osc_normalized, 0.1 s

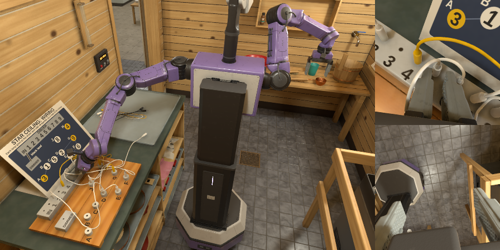R 348 -472 361, 0 0 -100, 0 -100 0, 94. L -466 636 90, -34 64 -69, 89 46 -1, 17. Base. Camera -1115 -86 1023, 76 19 -62, 24 -97 1

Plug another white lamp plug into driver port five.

[0.000, 0.000, 0.000, 0.000, 0.000, 0.000, -1.00, 0.033, -0.063, 0.067, 0.000, 0.000, 0.000, 0.52, 0.000, 0.000, 0.000]
